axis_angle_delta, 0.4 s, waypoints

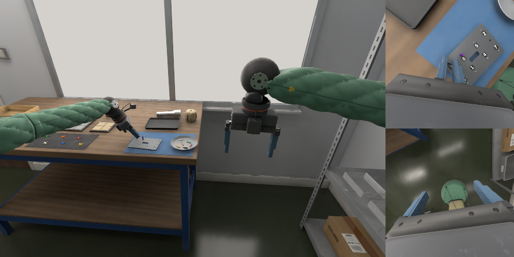R 639 -48 231, 0 0 -100, 0 -100 0, 110. L 980 484 28, 28 -41 -87, -83 -56 0, 13. Camera 154 21 550, 87 17 -47, 19 -98 0

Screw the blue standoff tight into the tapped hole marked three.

right position: 0.1 0.0 0.0; rotation: -0.72 0.64 0.27 0.1
left position: -0.2 0.1 0.0; rotation: 0.00 -0.01 1.00 33.8
